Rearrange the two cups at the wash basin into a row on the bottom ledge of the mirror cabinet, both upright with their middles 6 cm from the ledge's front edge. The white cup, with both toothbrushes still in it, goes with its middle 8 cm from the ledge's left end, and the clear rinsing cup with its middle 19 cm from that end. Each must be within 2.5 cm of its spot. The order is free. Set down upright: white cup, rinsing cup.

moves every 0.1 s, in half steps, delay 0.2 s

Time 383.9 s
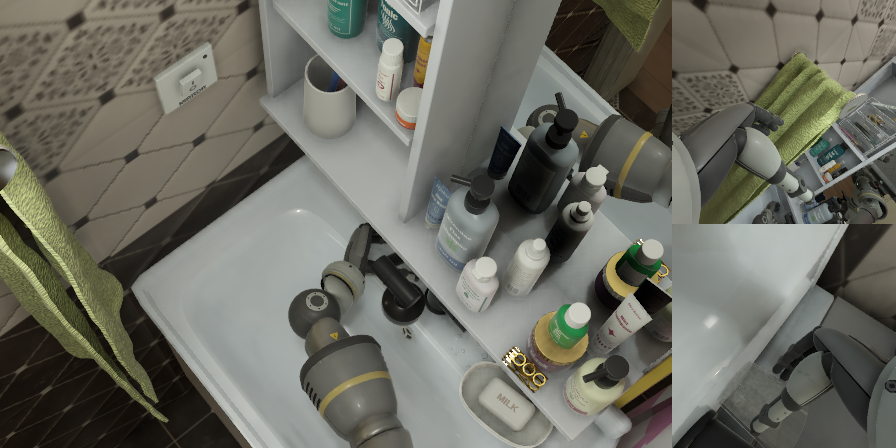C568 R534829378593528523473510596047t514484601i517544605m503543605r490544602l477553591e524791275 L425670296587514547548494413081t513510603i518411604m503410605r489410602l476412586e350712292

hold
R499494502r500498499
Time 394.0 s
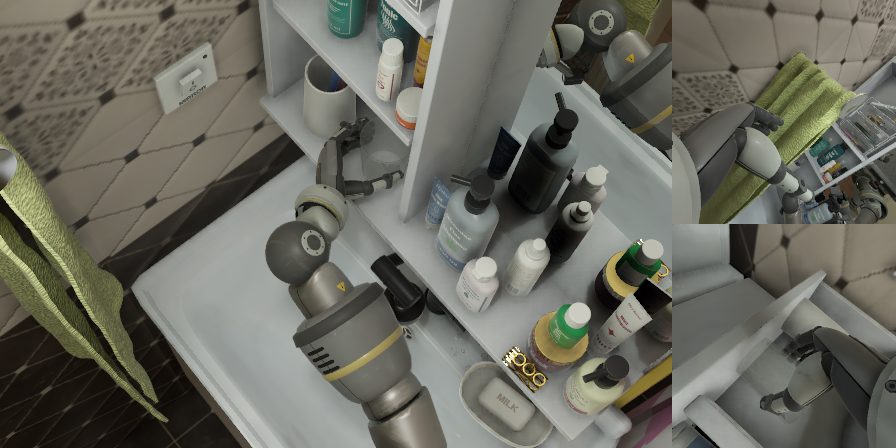C568 R522767384587522544452518586057t513505605i517575605m503574605r489573602l477573592e531773281 L425670296587514547548494413081t513510603i518411604m503410605r489410602l476412586e350712292

Rt500501500i501500500m501500500r501500500
Rt500499500i500501500m500501500r500501500l500501500
Rm500501500
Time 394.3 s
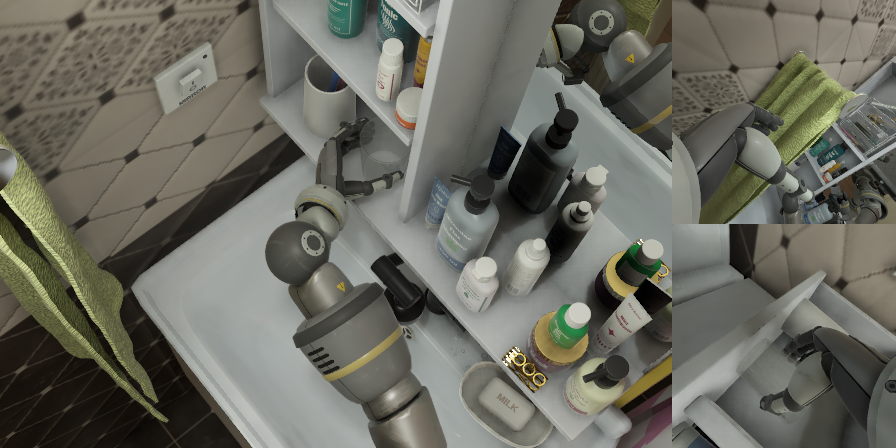C568 R522767384587522544452518586058t513505604i517575605m503574605r489573602l477573592e531773281 L425670296587514547548494413081t513510603i518411604m503410605r489410602l476412586e350712292

Rt500499500i500501500m500501500r500502500l500502500
Ri500501500m500502500r500502500
Rt500495500i500505500m500505500r500506500l500504498
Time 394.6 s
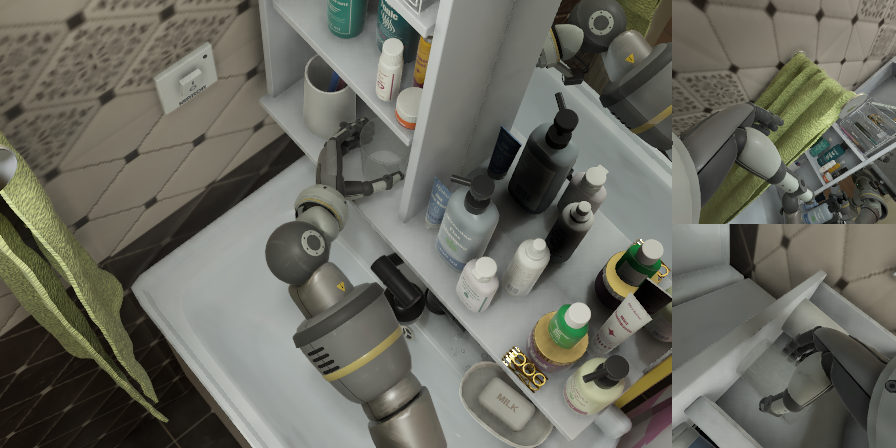C568 R522767384587522544452519586060t513503604i517576605m503575605r489574602l477574592e531773281 L425670296587514547548494413081t513510603i518411604m503410605r489410602l476412586e350712292

Rt500492500i500508500m500508500r500509500l500509496
Rt500491500i500508500m500508500r500509500l500508497
Rt500495500r500506500
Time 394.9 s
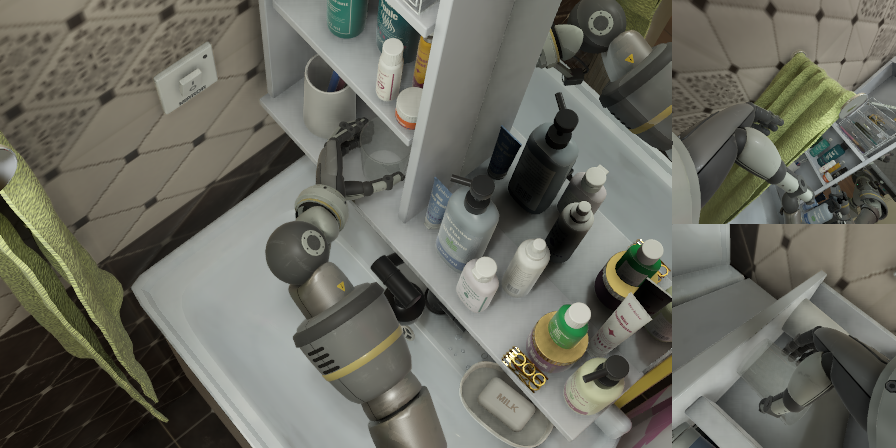C568 R522767384587522544452519586064t513501604i517578605m503577605r489576603l477574592e531773281 L425670296587514547548494413081t513510603i518411604m503410605r489410602l476412586e350712292

Rl499506497
hold
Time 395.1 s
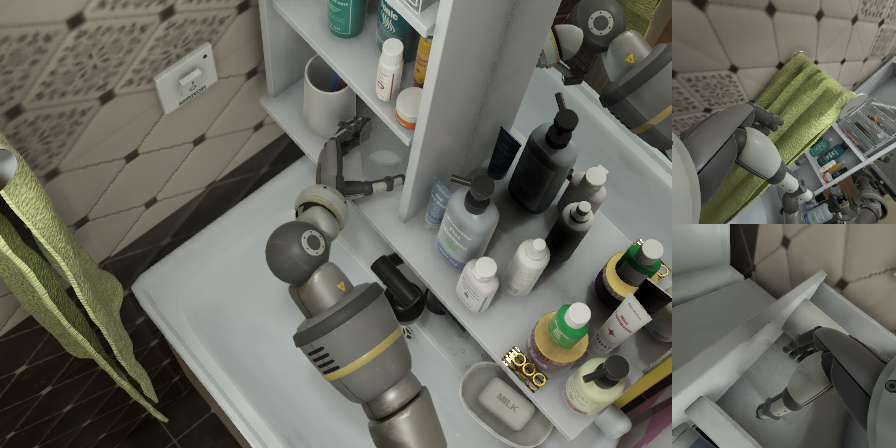C568 R522767384587522544452519586076t513495604i517585605m503583606r489583603l478579590e531773281 L425670296587514547548494413081t513510603i518411604m503410605r489410602l476412586e350712292

R496500499t500497499i501502499m500504500r501504500l499505497
R488500495
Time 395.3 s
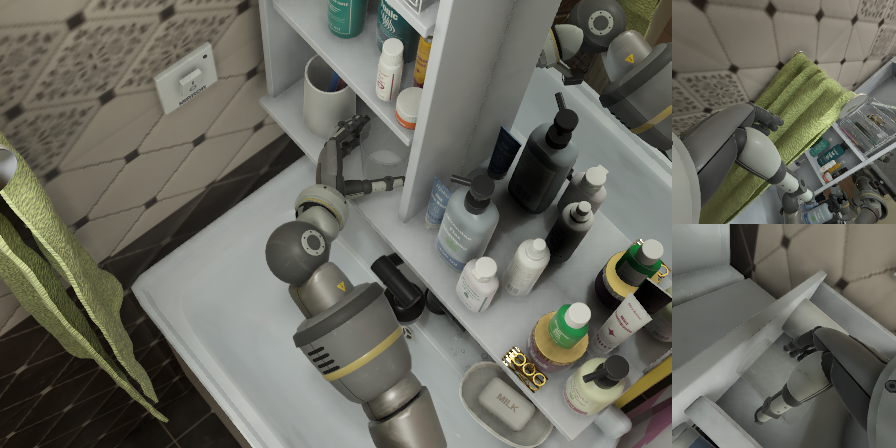C568 R522767384587522544452519586080t513493604i517586605m503585605r489586603l477582589e531773281 L425670296587514547548494413081t513510603i518411604m503410605r489410602l476412586e350712292

R475498490
R458498481i500503499
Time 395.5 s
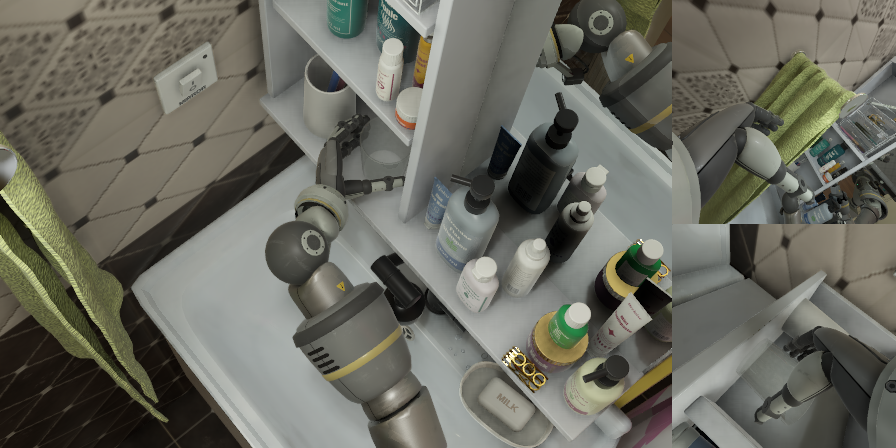C568 R521767384587522544452519586080t513493604i517586605m503586605r489587603l477583588e531773281 L425670296587514547548494413081t513510603i518411604m503410605r489410602l476412586e350712292

R446494474e494504508
R437490466
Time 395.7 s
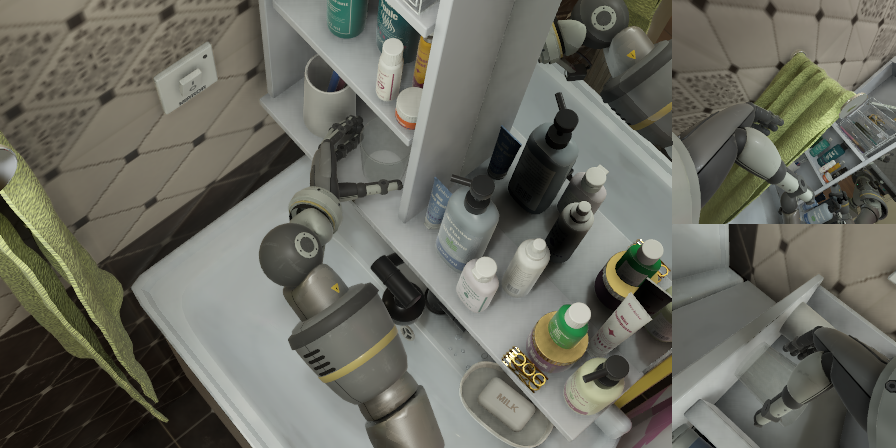C568 R519767383587522544452519586080t512490603i518585606m503589606r490589603l477584588e531774281 L425670296587514547548494413081t513510603i518411604m503410605r489410602l476412586e350712292

R432486459502500501500
R429484457505498504500
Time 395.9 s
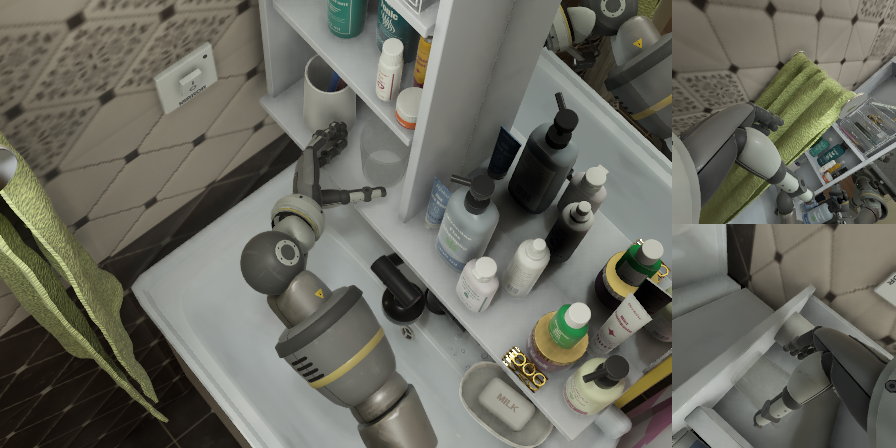C568 R513767380587522544452519586080t512490603i518586605m503589605r490590603l477584588e530774282 L425670296587514547548494413081t513510603i518411604m503410605r489410602l476412586e350712292

R436482458507496504500
R447480461509494505500
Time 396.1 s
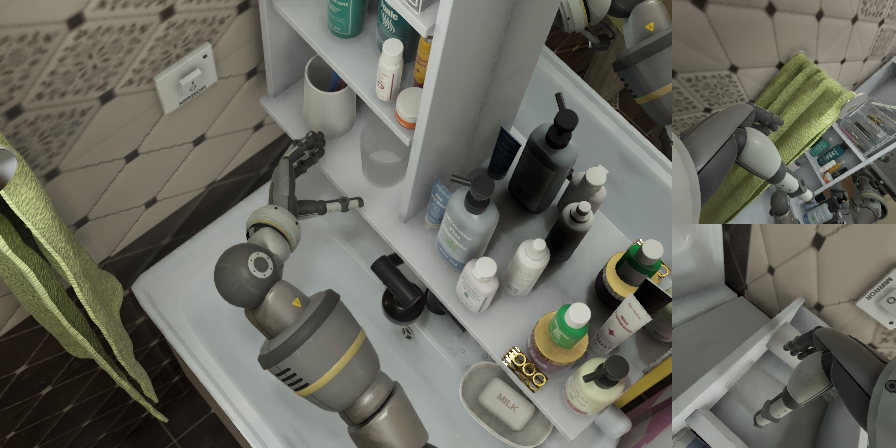C568 R505765376587522545451518586080t512490603i518587605m503589605r490590603l477584588e528775283 L425670296587514547548494413081t513510603i518411604m503410605r489410602l476412586e350712292

R462484471509496505500
R476490482506496502500
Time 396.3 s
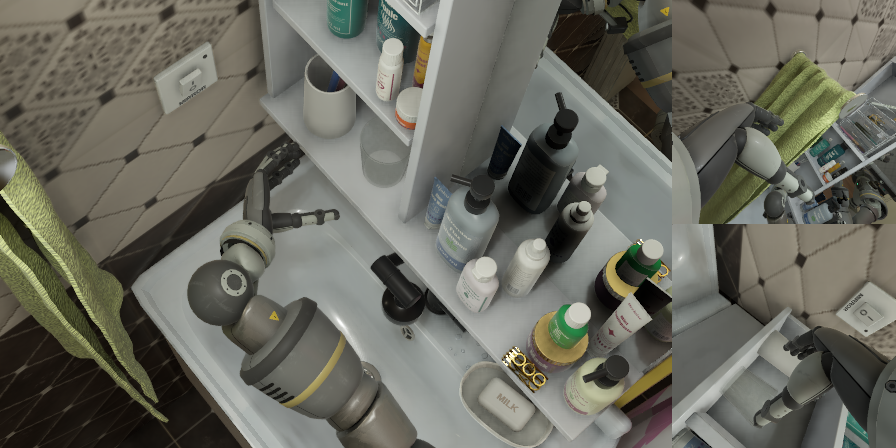C568 R498763371586522547450515585080t512490603i518587605m503589605r490590603l477584588e527777285 L425670296587514547548494413081t513510603i518411604m503410605r489410602l476412586e350712292

R486494491503498503500
R495496496
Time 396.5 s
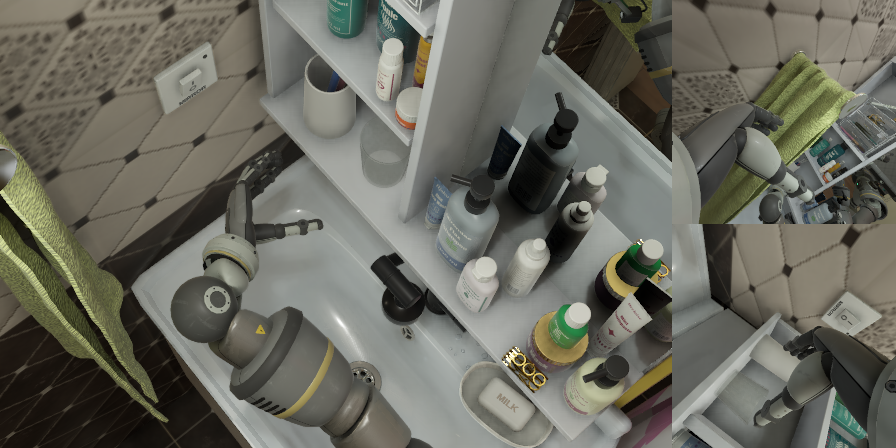C568 R493761367584522549448511585080t512490603i518587605m503589605r490590603l477584588e526778285 L425670296587514547548494413081t513510603i518411604m503410605r489410602l476412586e350712292

R498498499500500500500
hold
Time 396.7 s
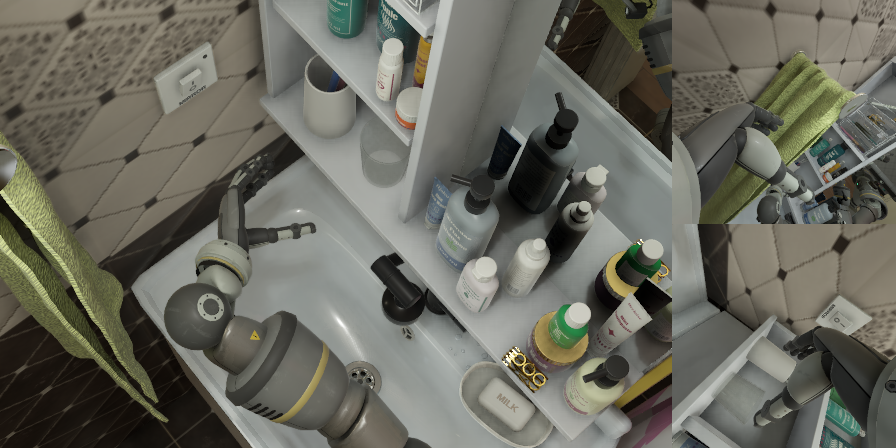C568 R492761366584522550447509584080t512490603i518587605m503589605r490590603l477584588e526778285 L425670296587514547548494413081t513510603i518411604m503410605r489410602l476412586e350712292

hold
hold
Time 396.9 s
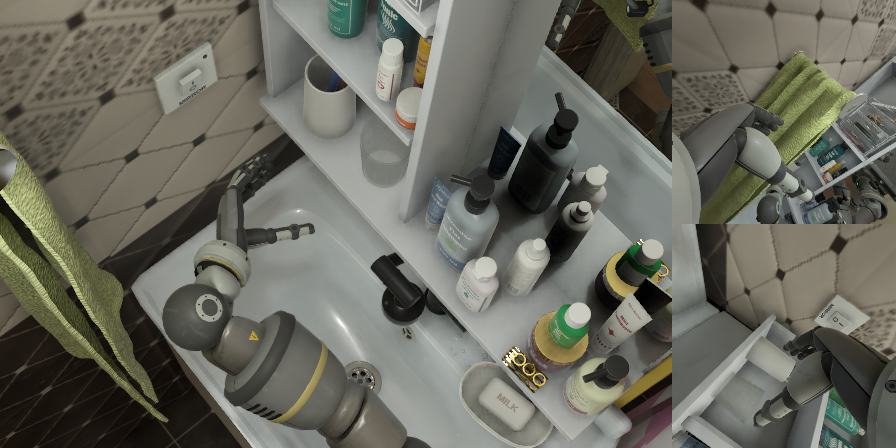C568 R491760366584523550447509584080t512490603i518587605m503589605r490590603l477584588e526778285 L425670296587514547548494413081t513510603i518411604m503410605r489410602l476412586e350712292

hold
hold
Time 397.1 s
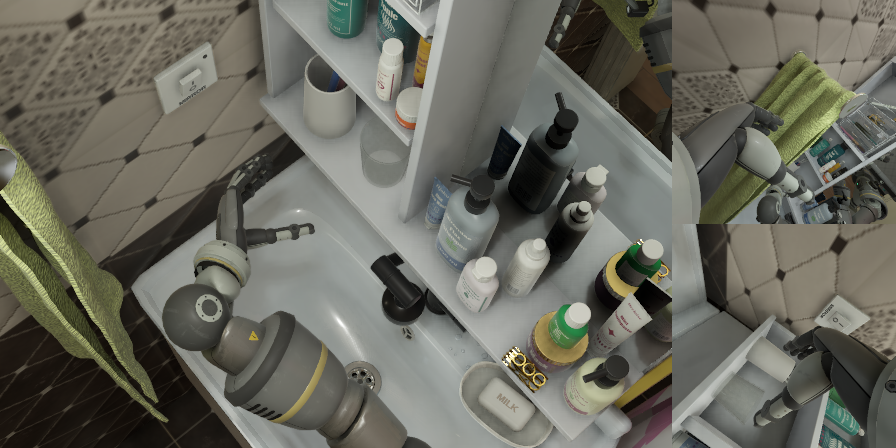C568 R491760366584522550447509584080t512490603i518587605m503589605r490590603l477584588e526778285 L425670296587514547548494413081t513510603i518411604m503410605r489410602l476412586e350712292

hold
hold
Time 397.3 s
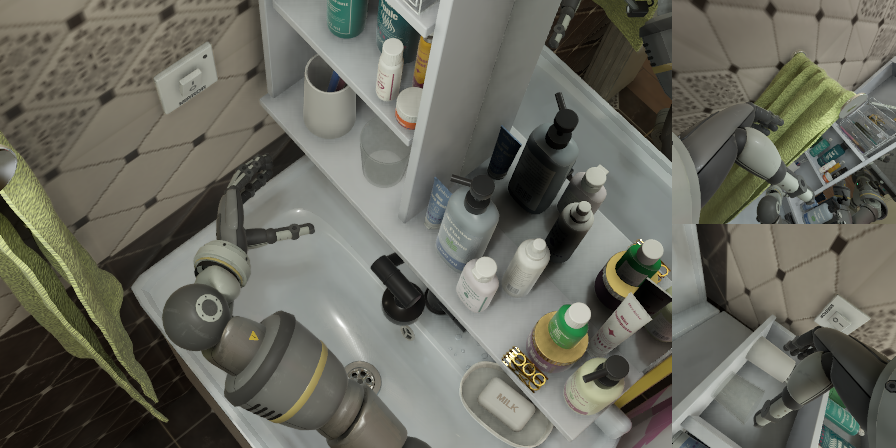C568 R491760366584522550447509584080t512490603i518587605m503589605r490590603l477584588e526778285 L425670296587514547548494413081t513510603i518411604m503410605r489410602l476412586e350712292

hold
hold
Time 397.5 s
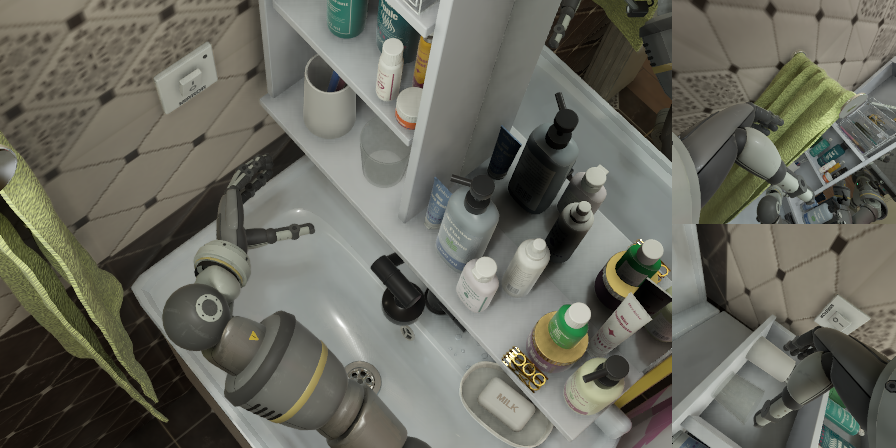C568 R491760366584522550447509584080t512490603i518587605m503589605r490590603l477584588e526778285 L425670296587514547548494413081t513510603i518411604m503410605r489410602l476412586e350712292

done
